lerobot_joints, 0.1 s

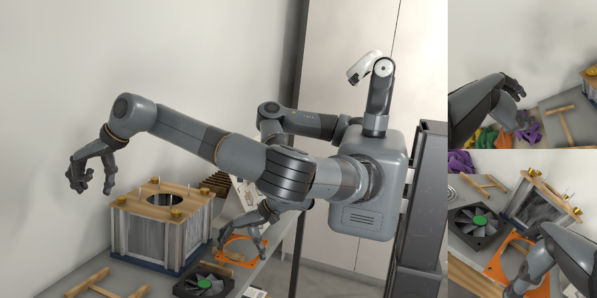R joints 99 17 -101 126 51 -89 141, 355 138 67, 3 4 -100, 100 -6 3, 96, tips 17 -20 119, 29 107 123, 6 113 123, -19 112 119. L joints 86 93 -75 97 86 -63 35, 639 420 308, 0 0 -100, -99 -13 0, 44, tips 17 -17 123, 26 -77 124, 6 -77 125, -13 -40 67. Torso joints 652. Base. Camera 61 1182 697, 32 -90 -29, -94 -35 6
{"right_j1.pos": 98.6, "right_j2.pos": 16.9, "right_j3.pos": -101.1, "right_j4.pos": 125.8, "right_j5.pos": 50.5, "right_j6.pos": -89.3, "right_j7.pos": 140.6, "right_grip.pos": 100, "right_thumb_x.pos": 17.4, "right_thumb_y.pos": -19.6, "right_thumb_z.pos": 118.5, "right_index_x.pos": 29.2, "right_index_y.pos": 107.4, "right_index_z.pos": 122.9, "right_middle_x.pos": 5.6, "right_middle_y.pos": 112.8, "right_middle_z.pos": 123.2, "right_ring_x.pos": -18.5, "right_ring_y.pos": 112.4, "right_ring_z.pos": 118.7, "left_j1.pos": 85.9, "left_j2.pos": 93.2, "left_j3.pos": -74.8, "left_j4.pos": 97.3, "left_j5.pos": 86.2, "left_j6.pos": -63.1, "left_j7.pos": 35.3, "left_grip.pos": 46, "left_thumb_x.pos": 16.7, "left_thumb_y.pos": -16.7, "left_thumb_z.pos": 123.3, "left_index_x.pos": 26.3, "left_index_y.pos": -77.2, "left_index_z.pos": 124.4, "left_middle_x.pos": 5.6, "left_middle_y.pos": -77.1, "left_middle_z.pos": 124.7, "left_ring_x.pos": -13.1, "left_ring_y.pos": -40.1, "left_ring_z.pos": 66.5, "t1.pos": 651.9, "forward.pos": 0.0, "left.pos": 0.0, "turn_left.pos": 0.0}

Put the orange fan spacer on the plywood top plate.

{"right_j1.pos": 98.4, "right_j2.pos": 16.7, "right_j3.pos": -101.3, "right_j4.pos": 125.5, "right_j5.pos": 50.3, "right_j6.pos": -89.2, "right_j7.pos": 140.6, "right_grip.pos": 100, "right_thumb_x.pos": 16.5, "right_thumb_y.pos": -18.4, "right_thumb_z.pos": 118.7, "right_index_x.pos": 30.2, "right_index_y.pos": 107.3, "right_index_z.pos": 122.9, "right_middle_x.pos": 5.6, "right_middle_y.pos": 106.9, "right_middle_z.pos": 124.4, "right_ring_x.pos": -18.5, "right_ring_y.pos": 108.9, "right_ring_z.pos": 119.8, "left_j1.pos": 84.9, "left_j2.pos": 93.0, "left_j3.pos": -73.8, "left_j4.pos": 97.2, "left_j5.pos": 85.9, "left_j6.pos": -63.1, "left_j7.pos": 35.3, "left_grip.pos": 46, "left_thumb_x.pos": 16.8, "left_thumb_y.pos": -16.9, "left_thumb_z.pos": 123.3, "left_index_x.pos": 25.8, "left_index_y.pos": -77.3, "left_index_z.pos": 124.4, "left_middle_x.pos": 5.6, "left_middle_y.pos": -76.6, "left_middle_z.pos": 124.7, "left_ring_x.pos": -13.3, "left_ring_y.pos": -40.2, "left_ring_z.pos": 66.1, "t1.pos": 679.6, "forward.pos": 0.0, "left.pos": 0.0, "turn_left.pos": 0.0}
